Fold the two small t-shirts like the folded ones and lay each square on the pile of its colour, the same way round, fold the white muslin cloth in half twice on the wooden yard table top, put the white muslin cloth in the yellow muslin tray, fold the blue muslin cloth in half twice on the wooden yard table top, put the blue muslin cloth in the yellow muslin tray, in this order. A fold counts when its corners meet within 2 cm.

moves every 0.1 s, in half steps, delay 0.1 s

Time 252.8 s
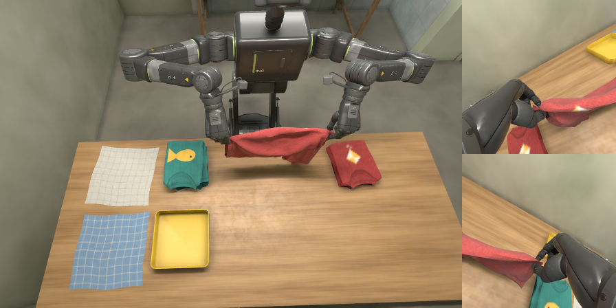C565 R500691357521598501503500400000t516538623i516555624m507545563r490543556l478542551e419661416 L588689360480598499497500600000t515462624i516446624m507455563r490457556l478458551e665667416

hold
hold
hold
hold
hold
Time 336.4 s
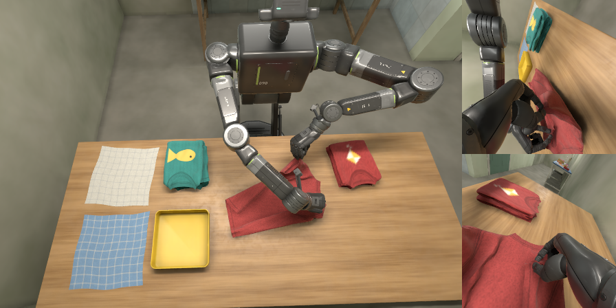C565 R585758320502598520600499496000t516540623i516556624m507545563r490543556l478542551e507701364 L572733358510585448598500518000t516461623i517446624m507455563r490457556l478458551e665667396

R495496514506498500500
R493498518506498498500
R491498522508498498500
R491500526510498500500
R493502528510498500500
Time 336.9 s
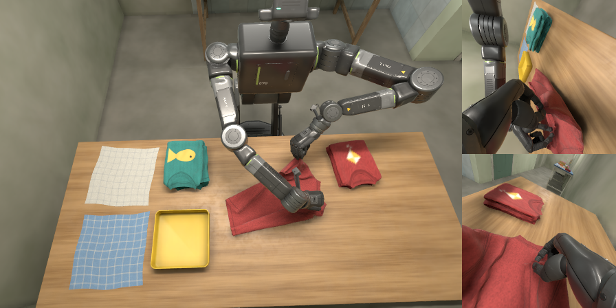C565 R584757324502597526600498498000t516540623i516556624m507545563r490543556l478542551e505702363 L572733358510585448598500518000t516461623i517446624m507455563r490457556l478458551e665667396

R493508528508498500500
R493510524508498500500
R493510516506498500500
R496508510
R498504508
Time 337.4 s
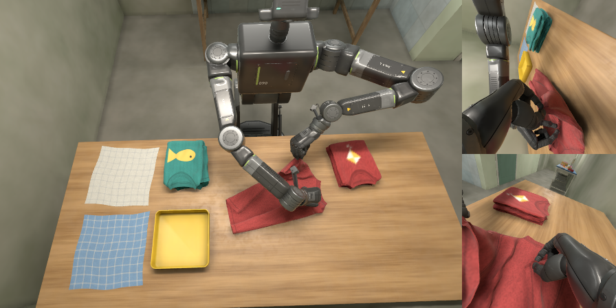C565 R582760329501595532600499500000t516540623i516556624m507545563r490543556l478542551e503704364 L572733358510585448598500518000t516461623i517446624m507455563r490457556l478458551e665667396

hold
hold
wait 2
R500500502t500507498i501494498m500500501r500499501
R500502504t500500499i500499500m500499505r500499502l500499501e502494500
Rt499492501i499505501m500499509r500499505l500499504
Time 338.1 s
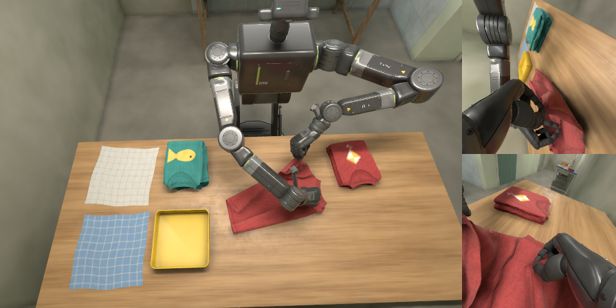C565 R583761330501595533600499500000t516540623i516556624m507545563r490543556l478542551e502705364 L572733358510585448598500518000t516461623i517446624m507455563r490457556l478458551e665667396

Rt500490502i499507502m500499506r500498506l501498505
Rt500491502i499507502r500499504
Ri499504501m499500502
Ri500501500r500500502l500500502
Rm500500502
Rm500500502r500500502l500500502
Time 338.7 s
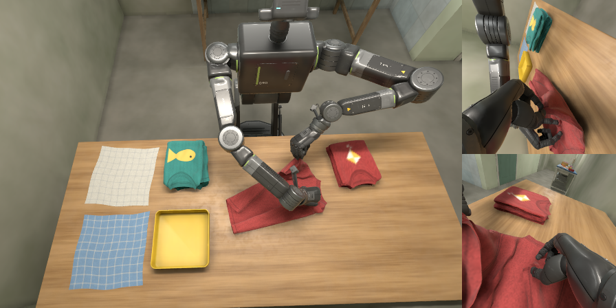C565 R583761330501595532600499500008t515530625i515563626m506543572r490541563l478540557e502704364 L572733358510585448598500518000t516461623i517446624m507455563r490457556l478458551e665667396

R500498502t500499500i500502500m500500502r500500502l500500502
Rt499497500i499503500
hold
Rt500498500r500499501
hold
Rl501499500
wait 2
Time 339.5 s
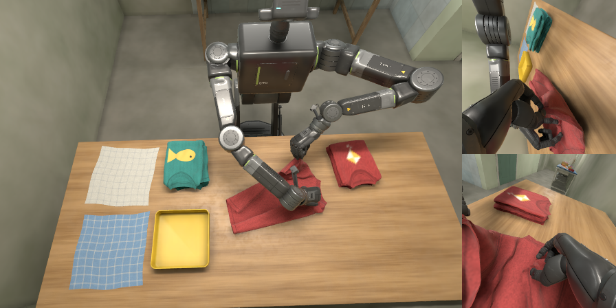C565 R583761330501595532600499500012t515527625i515566626m506543574r490540566l479539559e503704364 L572733358510585448598500518000t516461623i517446624m507455563r490457556l478458551e665667396

Rt500498500i500502500
Rt500497500i500504500
Rt500497500
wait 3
Rt500498500i500501500
R500498502i500502500
Rt500498500
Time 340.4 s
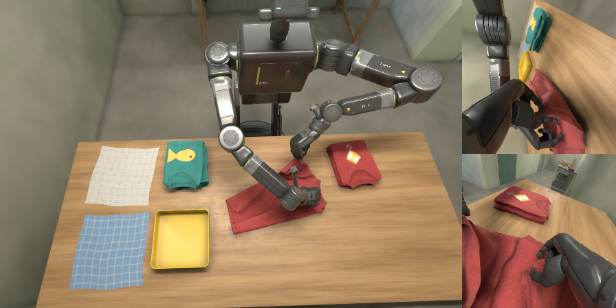C565 R583761330501595532600499500018t515524625i515570626m506543574r490540566l479539559e503704364 L572733358510585448598500518000t516461623i517446624m507455563r490457556l478458551e665667396

hold
Rt500498500
hold
Rt500499500
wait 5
R498482498498500500500
R496468494
R496462490496500500500
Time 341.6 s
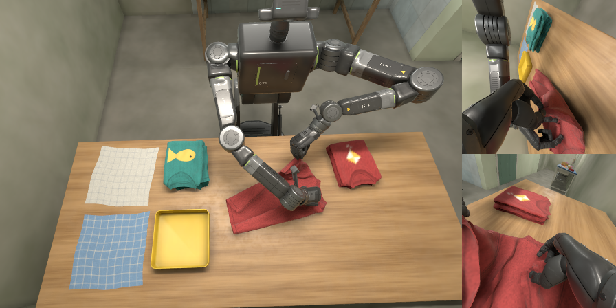C565 R583760330501595532600499500021t515522624i515572626m506543574r490540566l479539559e503704364 L572733358510585448598500518000t516461623i517446624m507455563r490457556l478458551e665667396

R494464490
R492468490496500500500
R488474490496500500500 L496498500
R481480485496502500500 L490496498
R469482483496504500500 L482496497
